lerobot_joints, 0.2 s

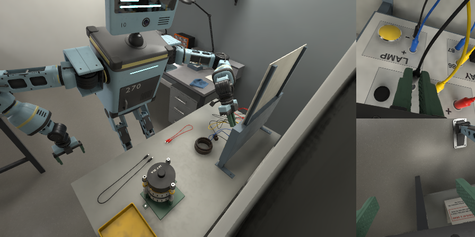R joints 85 108 -147 130 -164 32 -118, 30 -448 717, -1 2 -100, 0 100 2, 110. L joints 107 51 -89 108 55 -70 65, 592 250 982, 58 0 -82, -2 100 -2, 11. Torso joints 447. Base. Camera 815 -447 1563, -50 56 -66, 69 72 9
{"right_j1.pos": 84.8, "right_j2.pos": 107.9, "right_j3.pos": -146.6, "right_j4.pos": 129.8, "right_j5.pos": -164.5, "right_j6.pos": 31.6, "right_j7.pos": -118.3, "right_grip.pos": 100, "left_j1.pos": 107.2, "left_j2.pos": 51.1, "left_j3.pos": -89.3, "left_j4.pos": 108.3, "left_j5.pos": 55.3, "left_j6.pos": -70.2, "left_j7.pos": 64.9, "left_grip.pos": 10, "t1.pos": 446.6, "forward.pos": 0.0, "left.pos": 0.0, "turn_left.pos": 0.0}

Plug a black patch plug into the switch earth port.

{"right_j1.pos": 84.8, "right_j2.pos": 107.9, "right_j3.pos": -146.7, "right_j4.pos": 129.8, "right_j5.pos": -164.6, "right_j6.pos": 31.5, "right_j7.pos": -118.2, "right_grip.pos": 100, "left_j1.pos": 107.2, "left_j2.pos": 51.6, "left_j3.pos": -89.1, "left_j4.pos": 109.1, "left_j5.pos": 54.6, "left_j6.pos": -70.3, "left_j7.pos": 65.3, "left_grip.pos": 0, "t1.pos": 446.7, "forward.pos": 0.2, "left.pos": 0.0, "turn_left.pos": 0.0}
